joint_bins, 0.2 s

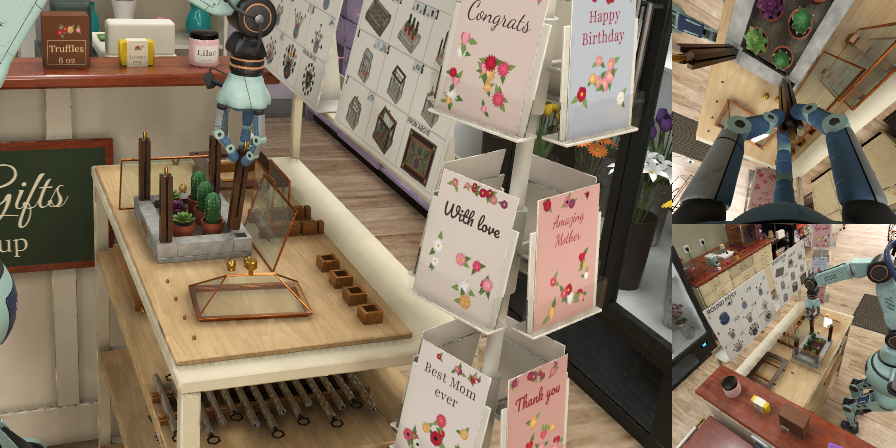R joints -1 14 96 0 64 1, 461 6 1057, -5 0 -100, 100 0 -5, 12, tips 0 -7 146, 15 8 148, -15 8 148. Torso joints 266. Base. Camera 3 -1603 1617, 35 86 -38, 93 -35 7

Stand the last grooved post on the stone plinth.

130 121 141 130 112 125 1 128 128 128 128 128 128 128 128 128 128 128 128 128
